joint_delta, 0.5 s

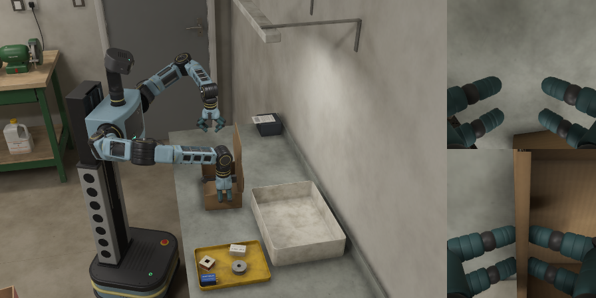R joints 110 32 -123 70 -66 76 102, 581 -240 46, 0 0 -100, -30 95 -1, 5, tips 19 -10 110, 19 11 110, -19 11 110, -19 -10 110. L joints 124 49 -115 112 -70 83 63, 432 187 120, 0 0 -100, 100 10 0, 34, tips 19 25 109, 19 -25 109, -19 -25 109, -19 25 109. Torso joints 636. Base. Camera 903 -1667 1222, -18 83 -53, 98 20 -2

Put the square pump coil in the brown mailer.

R500500500500500500500605t500446522i500551523m500552522r500447521 L500502500502499500501501t500500500i500500500m500500500r500500500 B500500500
